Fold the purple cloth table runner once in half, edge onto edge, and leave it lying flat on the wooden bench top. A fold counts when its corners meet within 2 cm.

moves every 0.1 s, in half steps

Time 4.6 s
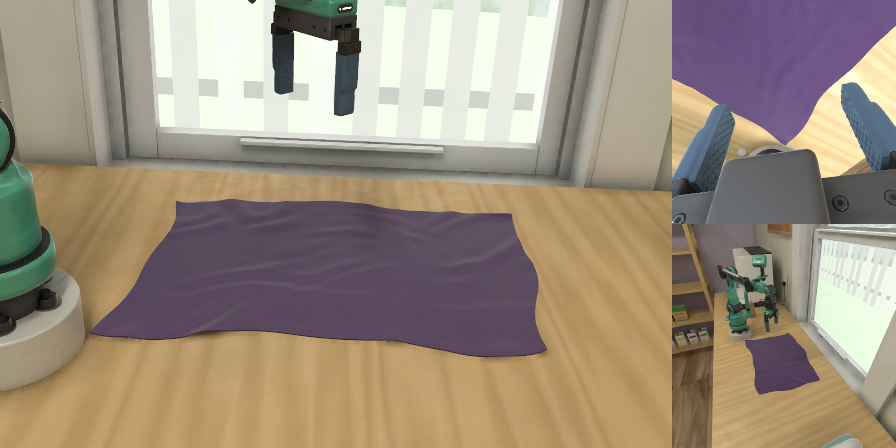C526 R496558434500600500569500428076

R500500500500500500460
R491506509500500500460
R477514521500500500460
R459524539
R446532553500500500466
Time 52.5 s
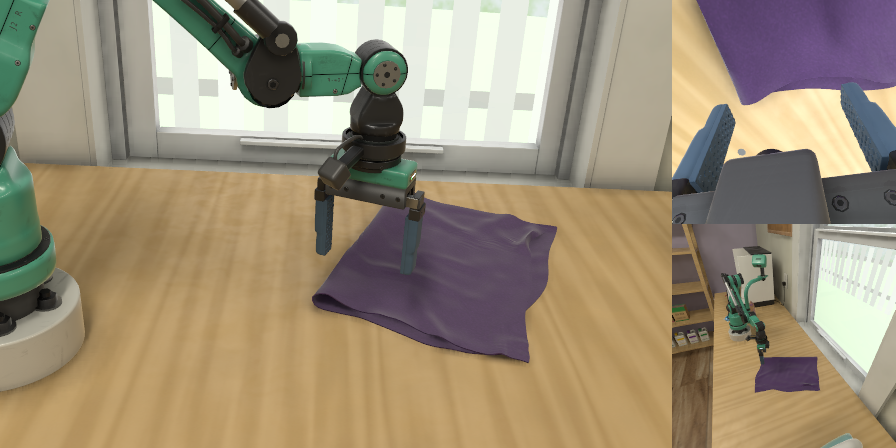C526 R508591417499600500594501465075

R449510524499494498500
R468512517
R484508508
hold
hold
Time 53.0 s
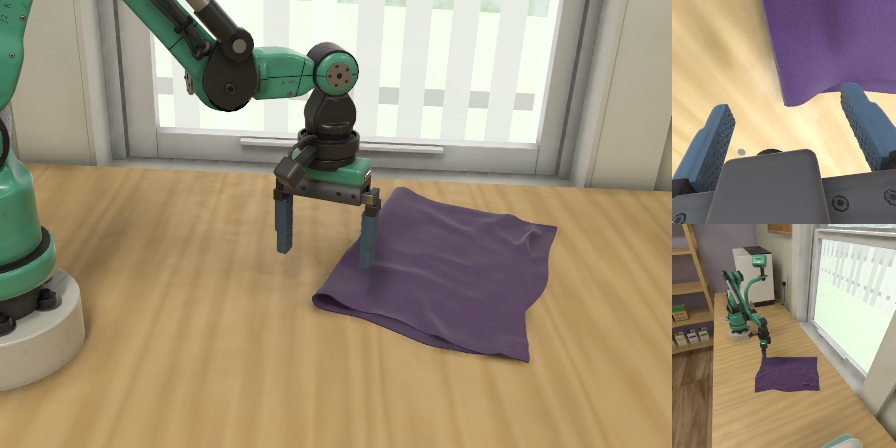C526 R501593421500600500594500467075

R500500500
R498504501
R495516503
R489530506
R488538504
R490540503
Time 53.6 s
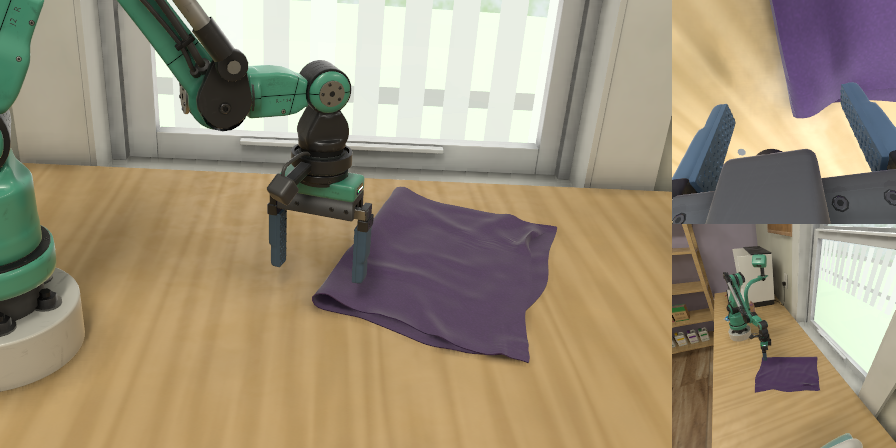C526 R499599422500600500594500467075

R495528503
R496516502
R494506501
R488502504
R487500505
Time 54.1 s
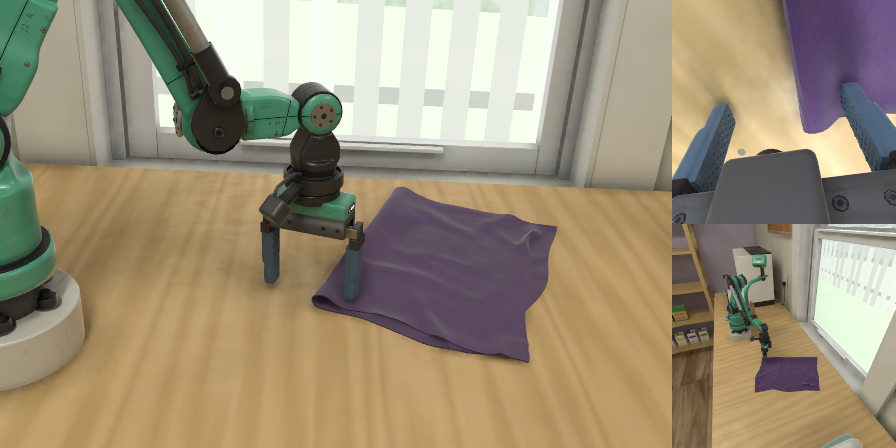C526 R497603422500600500594500467075

R487500505
hold
hold
hold
R498500501
R498502501
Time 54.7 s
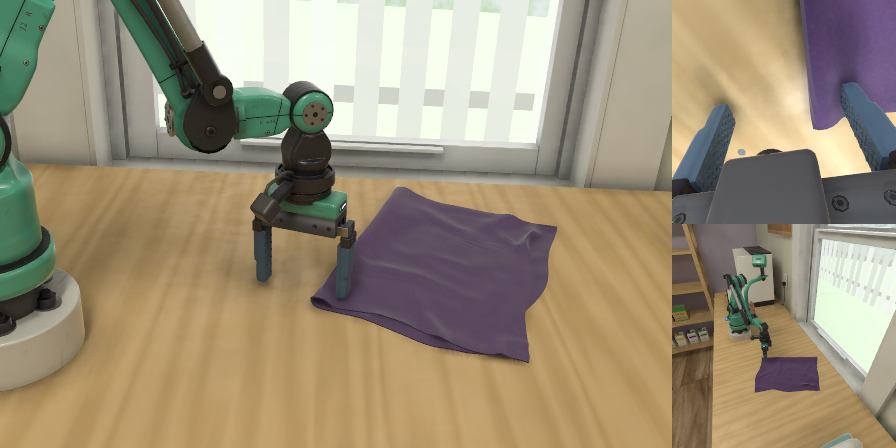C526 R495603423500600500594500467075

R496502502
R495502503
R492500502
R494500501
hold
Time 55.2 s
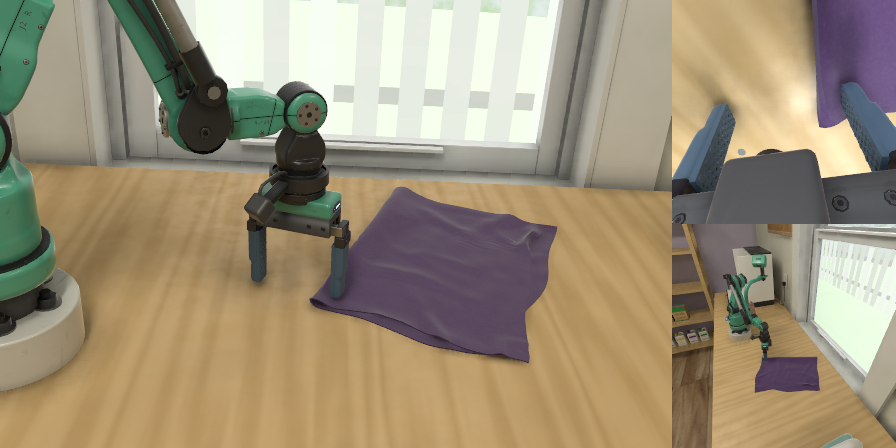C526 R494603424500600500594500467075

R498500501
hold
hold
R498500501
R496502502
R495502503
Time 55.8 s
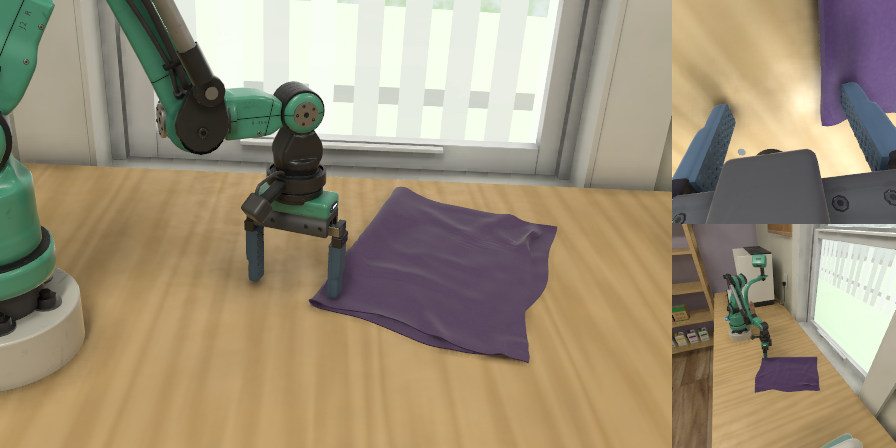C526 R493604424500600500594500467075

R492500502
R492500502
R492500502
hold
R498500501
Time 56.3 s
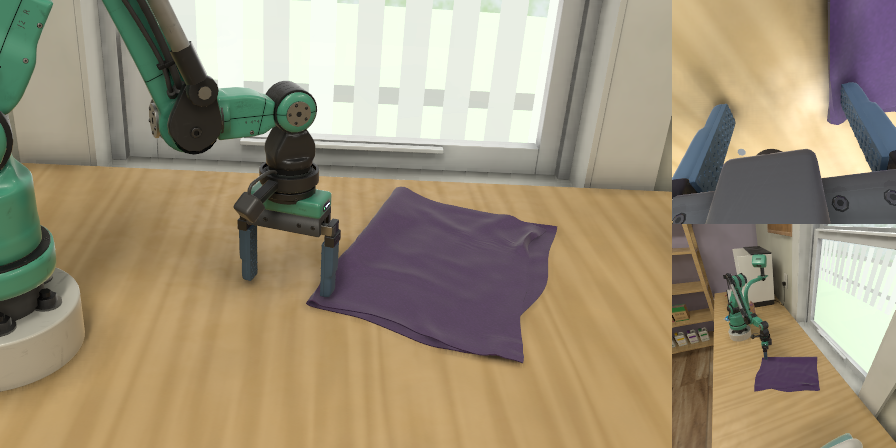C526 R491604424500600500594500467075

hold
hold
R503484501
R505468502502504499500
R510460502502514499500
R515458503502524499500
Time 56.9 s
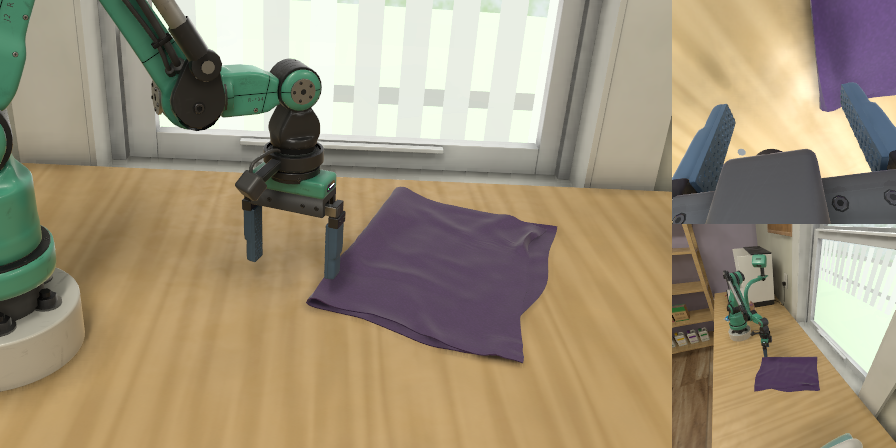C526 R493597425500600500592500461075

R523456506501532497500
R531456507503538496500
R535458507503540496500
R538460507503538496500
R543462509502538495500
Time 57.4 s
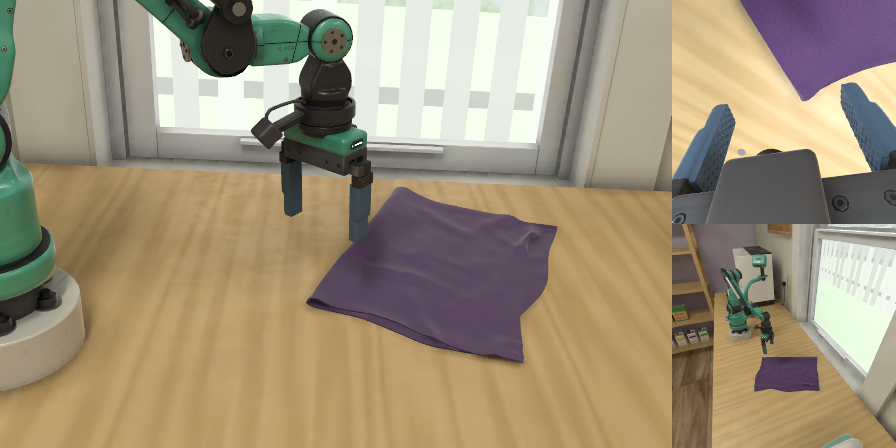C526 R501586427504600501574498433075

R544464511502540495500
R544468511501538497500
R548470509501538497500
R548472509502538495500
R548474511502538495500
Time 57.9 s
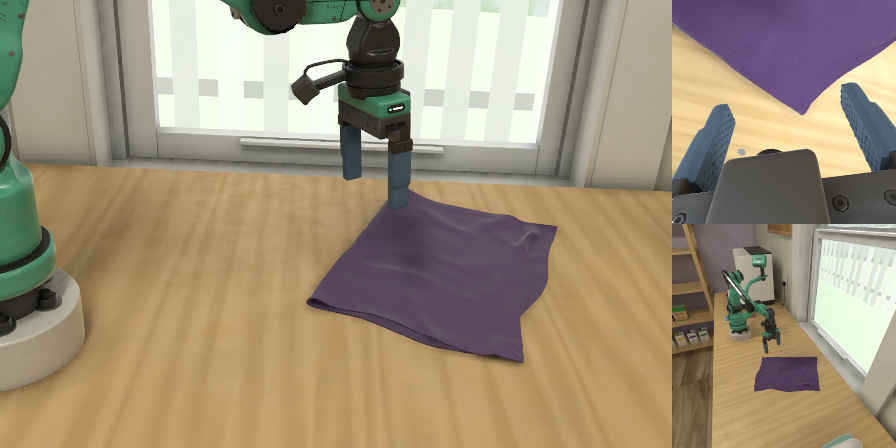C526 R514578429508600500546497411075

R548474511503538496500
R548476511503538496500
R551478512503538496500
R551480512503538496500
R551480512502538495500
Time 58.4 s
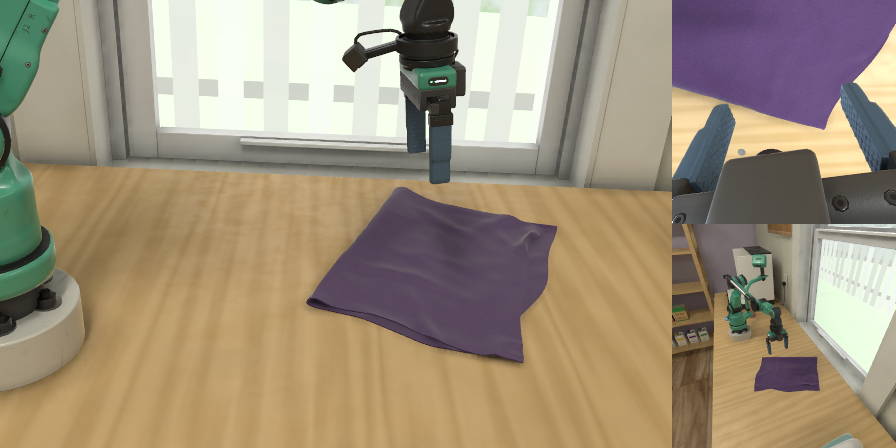C526 R527572432510599499512498401075

R551482512502538495500
R551484512503538496500
R553486511503538496500
R548488509501534497500
R538490507501526497500
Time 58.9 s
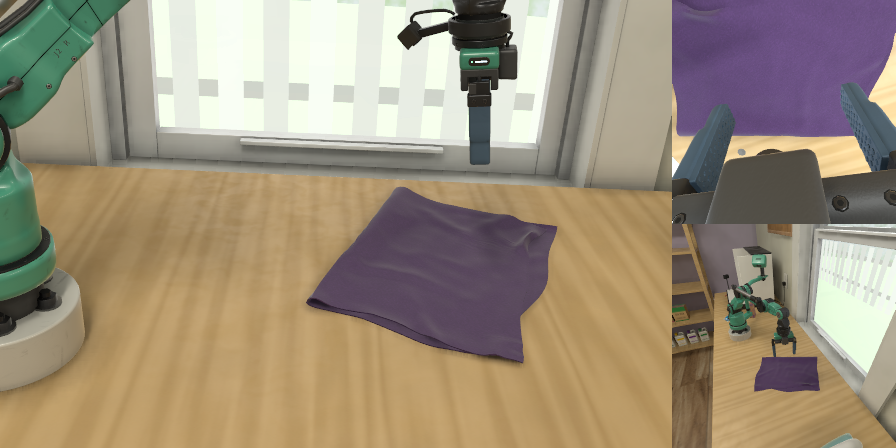C526 R540568435512599497480499402075

R528492506501520497500
R518496504501514497500
hold
R504500503
hold
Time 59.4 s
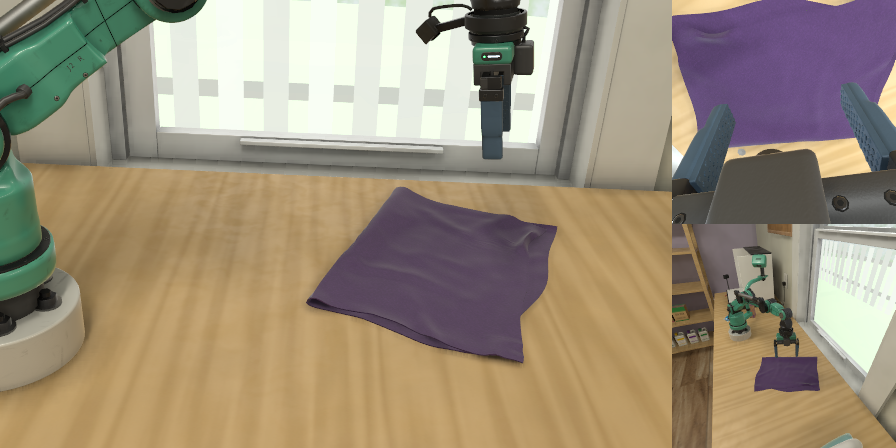C526 R543567436513599496472500404075

R500500500
R496502497
R482508487
R460518476
R435530462
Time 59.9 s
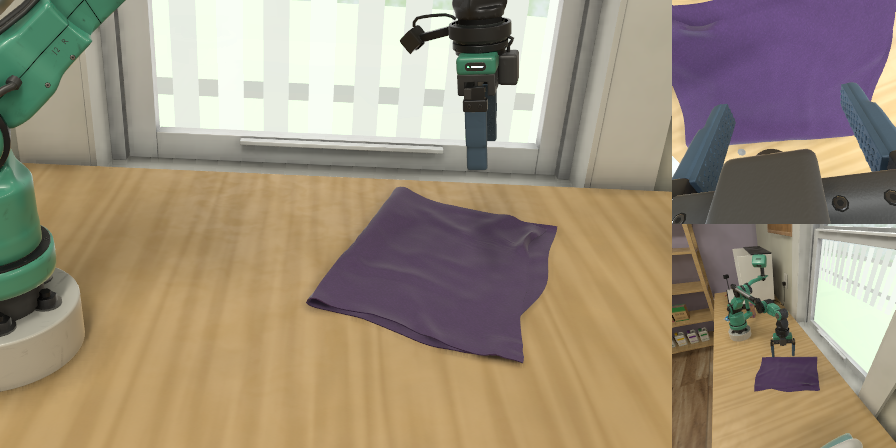C526 R538570432514599496472500404075

R419538452
R410544448
R412546449
R415550449
R415556449
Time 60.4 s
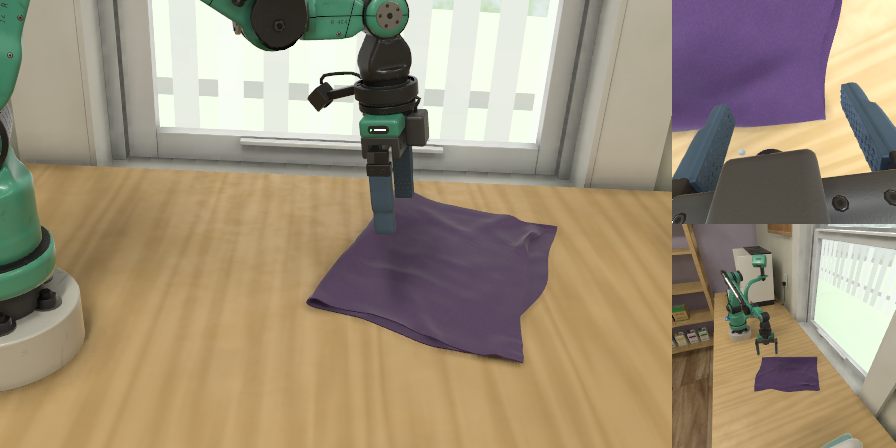C526 R515582419514599496472500404075

R419564452
R429568458
R445568468
R465558480
R481546490
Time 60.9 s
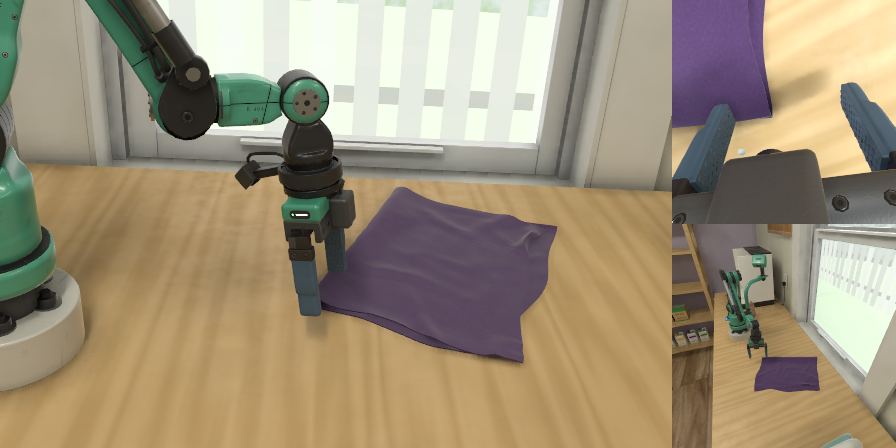C526 R500598411514599496472500404075

R490538494
R496526497
R498518501
hold
hold
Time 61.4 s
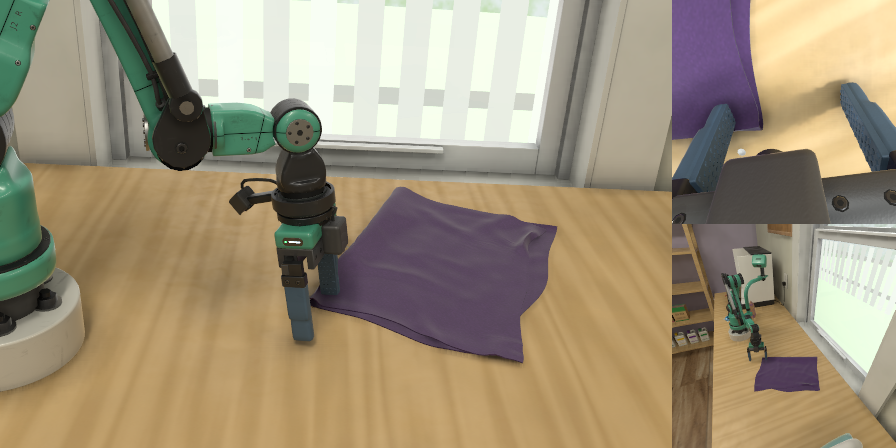C526 R499603410513599496472500404075

hold
R498500501
R496500500
R494500501
R494500501
hold
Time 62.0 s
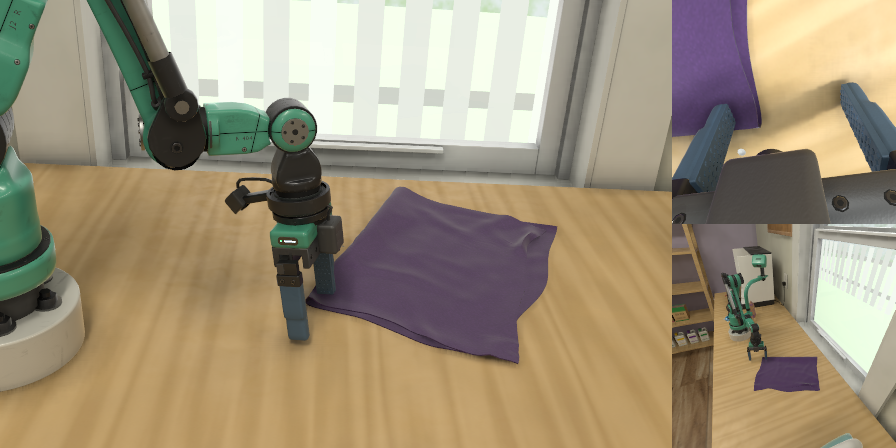C526 R498603411513599496472500404075

hold
hold
R501486502
R505468504
R516448510
R529434517
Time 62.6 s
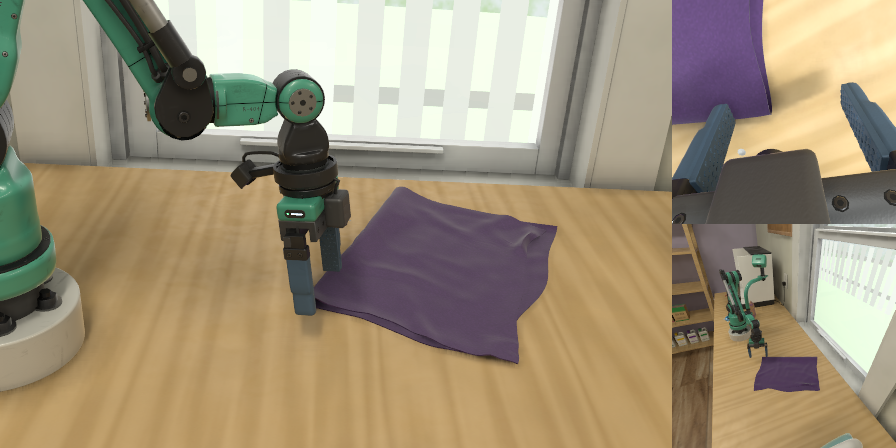C526 R500595412513599496472500404075

R544428524
R560428532
R569434537
R576440542
R579448544
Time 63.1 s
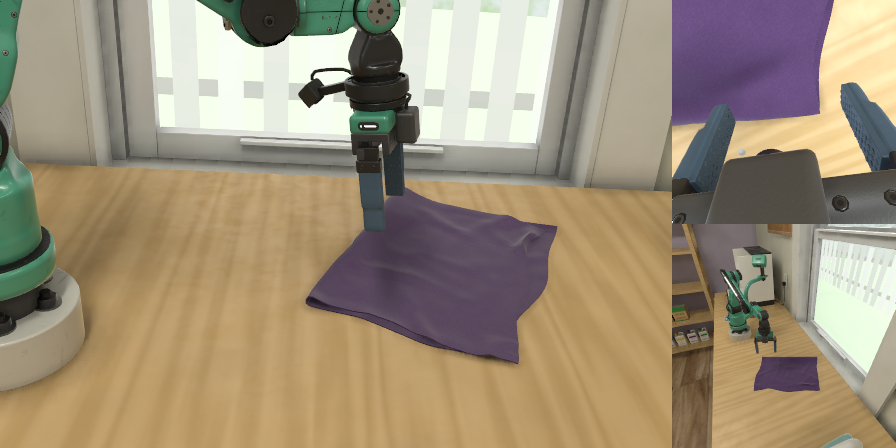C526 R517578421513599496472500404075

R582452545
R583458547
R586464548
R573474541
R560480534
